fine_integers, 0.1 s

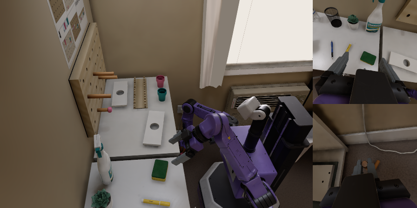R 312 -504 146, 13 -71 -69, -99 -15 -3, 18. L 491 185 953, 71 0 -71, 0 -100 0, 94. Base. Camera 586 750 1723, -4 -74 -67, -100 6 -2
31216,-50411,14641,18898,-16461,8381,1756,49086,18502,95259,-29008,33,-12048,9400,0,0,0

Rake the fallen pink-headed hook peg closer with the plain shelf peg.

30987,-50454,17108,18580,-16710,8796,0,49070,18501,95266,-29008,38,-12050,9400,6,0,5
